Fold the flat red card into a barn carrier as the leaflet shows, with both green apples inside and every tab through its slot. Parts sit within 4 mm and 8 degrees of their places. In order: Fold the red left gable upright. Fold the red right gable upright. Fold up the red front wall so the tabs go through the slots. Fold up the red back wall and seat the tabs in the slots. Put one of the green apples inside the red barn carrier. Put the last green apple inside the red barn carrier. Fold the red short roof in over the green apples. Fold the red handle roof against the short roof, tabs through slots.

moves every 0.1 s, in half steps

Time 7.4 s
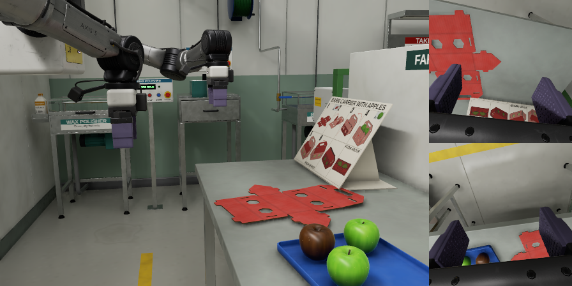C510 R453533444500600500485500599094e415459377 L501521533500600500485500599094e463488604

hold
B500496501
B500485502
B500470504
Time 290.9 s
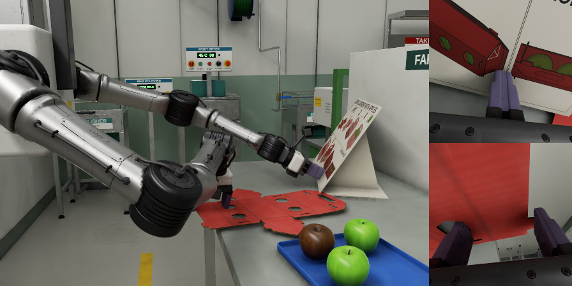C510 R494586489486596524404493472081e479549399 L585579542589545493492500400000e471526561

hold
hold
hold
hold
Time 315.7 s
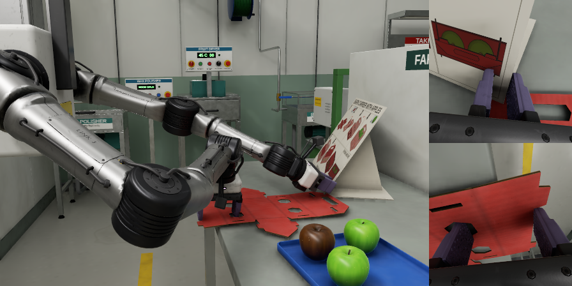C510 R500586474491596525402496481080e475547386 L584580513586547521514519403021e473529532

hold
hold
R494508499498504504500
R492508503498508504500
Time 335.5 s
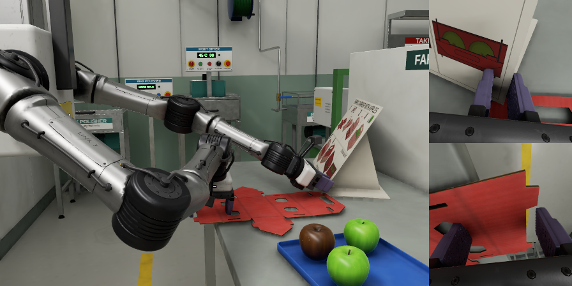C510 R495586479491596527401495486085e475550388 L583580516585548520513519403022e473528538

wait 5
R477508487
hold
hold
hold
hold
R477508487
L515502529502498499500
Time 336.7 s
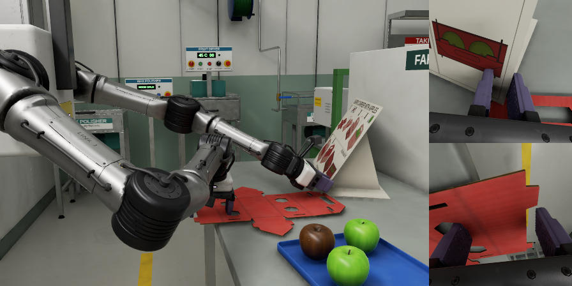C510 R495586478491596527401495486085e475549388 L583580516585548520512519403022e473528538

hold
hold
R477508487
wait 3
R477508487
hold
hold
R477508487
hold
R476508486
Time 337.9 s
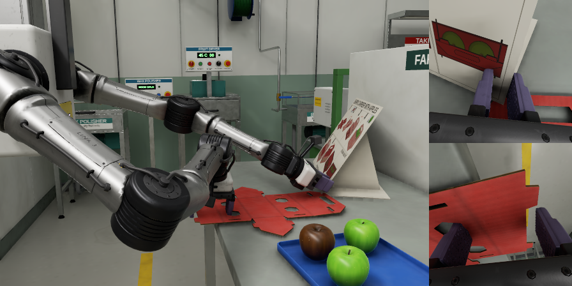C510 R496586478491596527401495486085e475549387 L583580516585548520512519403022e473528538

hold
R477508487
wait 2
R477508487
hold
R476508486
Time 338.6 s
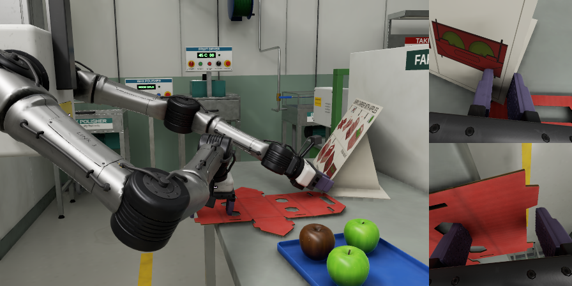C510 R496586478491596527401495486085e475549387 L583580516585548520512519403022e473528538

hold
hold
hold
hold
R477508487
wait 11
R476508486
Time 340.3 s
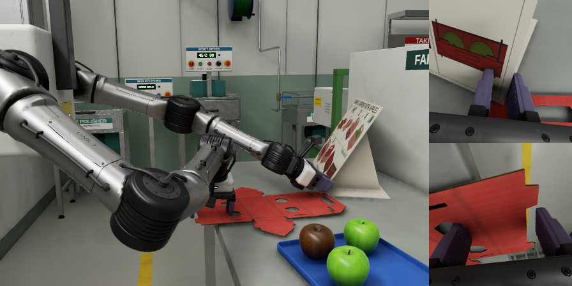C510 R496586477491596527401495486085e475549387 L583580516585548520512519403022e473528538

hold
hold
L514502530
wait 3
R474508487
hold
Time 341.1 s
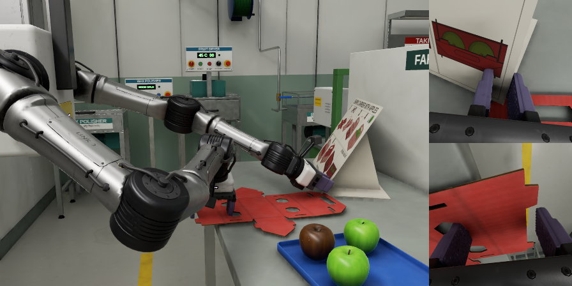C510 R496586477491596527401495486085e475549387 L583580516585548520512519403022e473528538

hold
hold
R474508487
hold
hold
hold
R474508487
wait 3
R474508487
hold
hold
R474508487495504509500
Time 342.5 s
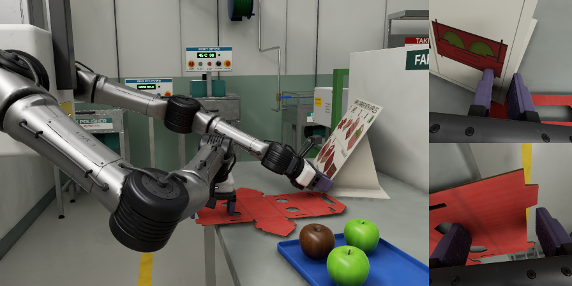C510 R496586476491596527401495486085e474549386 L583580516585548520512519402022e473528538

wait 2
R474506487
hold
R474508487
hold
R474508487
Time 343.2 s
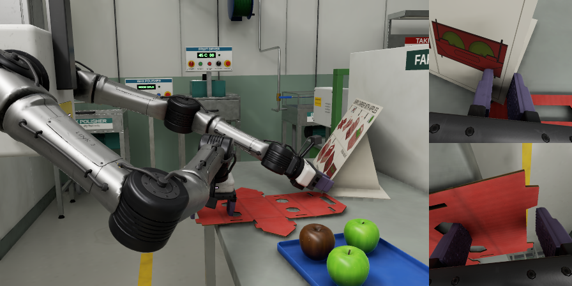C510 R496586476491596527401496484085e474549386 L583580516585548520512519402022e473528538

hold
hold
R474508487
hold
hold
R474508487
hold
hold
R473508485
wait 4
R474508487494506512500
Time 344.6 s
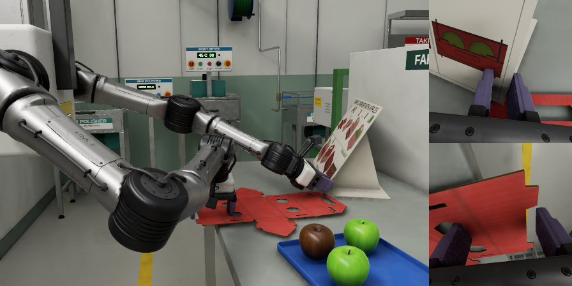C510 R496586476491596527401496484086e474549385 L583580516585548520512519402022e473528538

hold
hold
R474508487
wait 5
R474508487
hold
hold
hold
R476508486
hold
hold
hold
hold
R475508484
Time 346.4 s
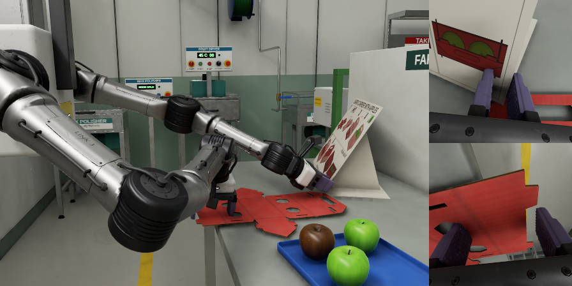C510 R496586475490596527401495484085e474549385 L583580516585548520512519402022e473528538

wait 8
R476508486
hold
hold
hold
R475508484
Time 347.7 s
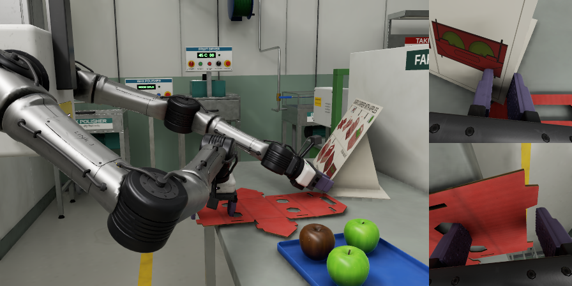C510 R497586475490596527401495484085e474549385 L583580516585548520512519402022e473528538

hold
hold
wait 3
R476508486493506511500
hold
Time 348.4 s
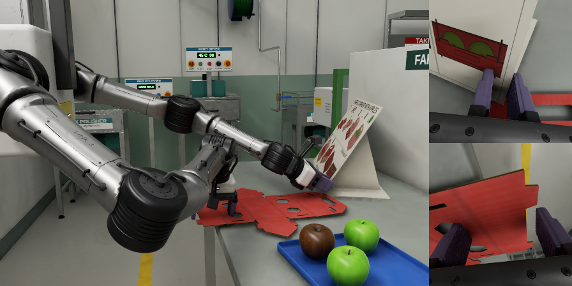C510 R497586474490596527402495483085e474548385 L583580516585548520512518402022e473528538

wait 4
R476510486
hold
R476508486
hold
R476508486495506509500
hold
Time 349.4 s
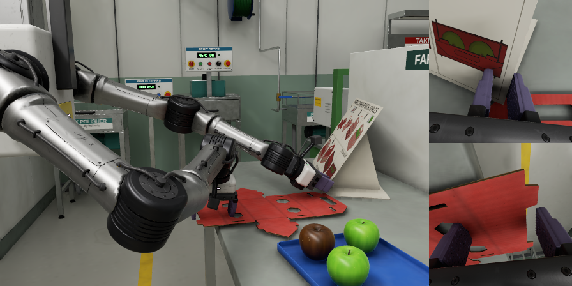C510 R497586474490596527402495483085e474548384 L583580516585548520512518402022e473528538

hold
hold
hold
R474508487
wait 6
R476508486
hold
hold
hold
hold
R476508486
hold
hold
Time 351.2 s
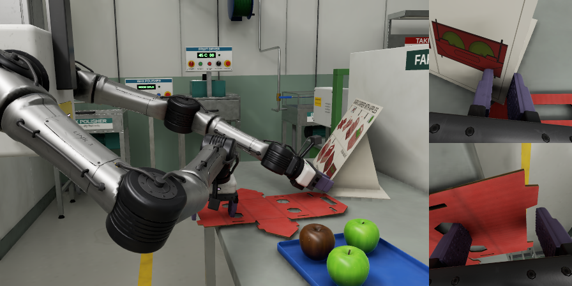C510 R497586474490596527402495483085e474548384 L583580516585548520512518402022e473528538

hold
hold
R476508486493506511500
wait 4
R476508486
hold
hold
hold
R476508486
hold
hold
hold
R476508486495506509500
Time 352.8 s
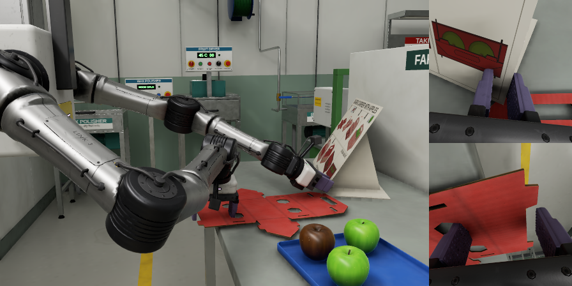C510 R497586473490596527402495482085e474548384 L583580516585548520512518402022e473528538

hold
hold
hold
R476508486
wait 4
R476508486493506511500
hold
hold
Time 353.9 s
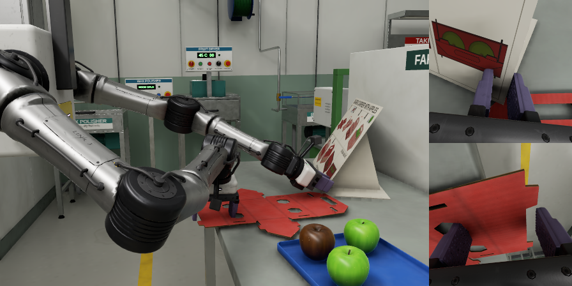C510 R498586473490596527402495482085e474548383 L583580516585548520512518402022e473528538

hold
hold
R476508486
hold
R478508485
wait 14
R478508485
R478508485495506509500
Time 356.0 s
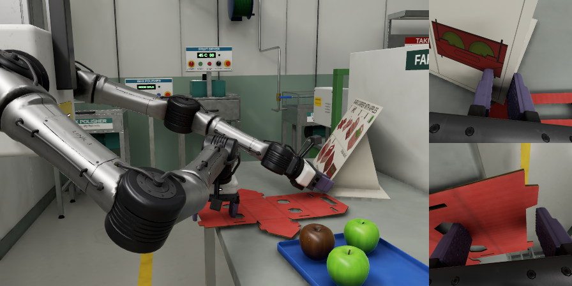C510 R498586472490596527402495481085e474548383 L583580516585548520512518402022e473528538

hold
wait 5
R478508485
hold
hold
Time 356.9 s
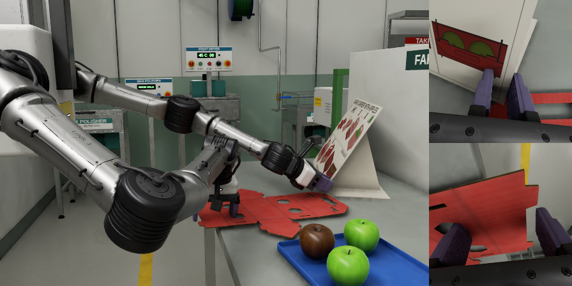C510 R498586472490596527402495481085e474548383 L583580516585548520512518402022e473528538

hold
hold
R478508485493506511500
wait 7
R478508485
hold
hold
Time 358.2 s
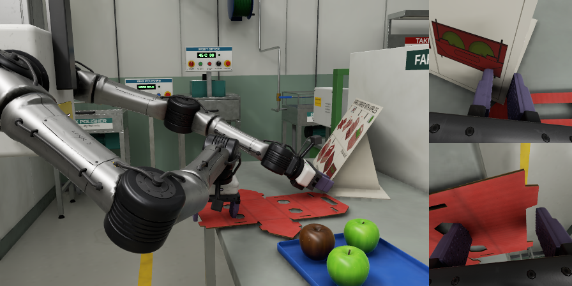C510 R498586471489596527402495481085e474548382 L583580516585548520512518402022e473528538

hold
hold
R478510485
hold
R478508485
hold
R478508485495506509500
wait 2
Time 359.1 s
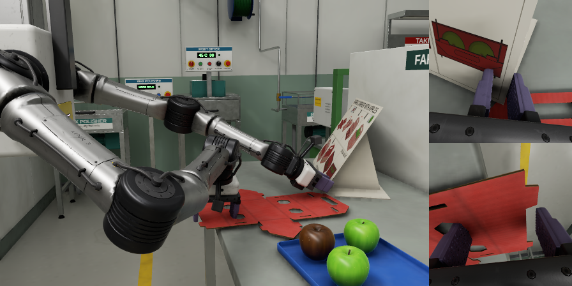C510 R498586471489596527402495480085e473548382 L583580516585548520512518402022e473528538

hold
hold
R478508485
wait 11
L512502529
L510502525
L509502521
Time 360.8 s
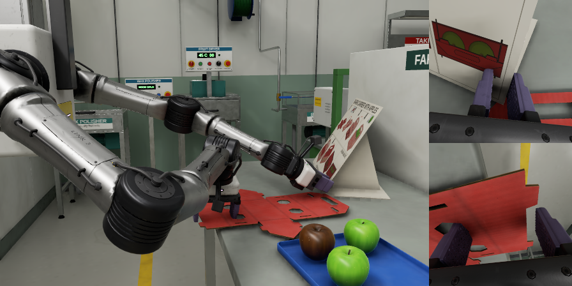C510 R498586471489596527402495480085e473548382 L582580516585548520512519402022e473528538

L508502519
L506502518
R480506488493504508500 L508502517
L506502513
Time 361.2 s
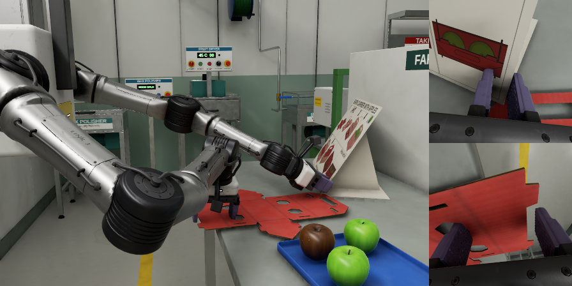C510 R498586470489596527402494481084e473548381 L582580515585548520512519403022e473528538

L504502512
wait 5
R483506491
hold
hold
hold
R483506491
hold
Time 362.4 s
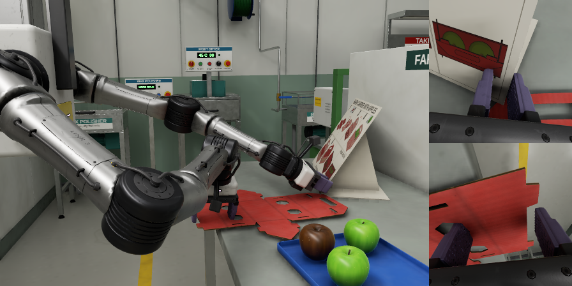C510 R497586470489596526402493481083e473547381 L581580514585548520513519403022e473528539

hold
R483508491
hold
hold
R481506489
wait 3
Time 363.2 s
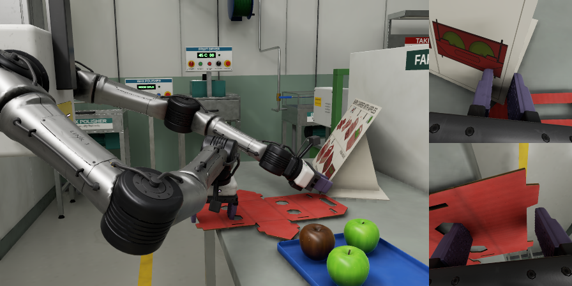C510 R497586470489596526402494481084e473547381 L581580514586548520512519403022e473528539

hold
R481506489
hold
hold
hold
R481508489
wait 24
R480506490
hold
hold
R480508488
hold
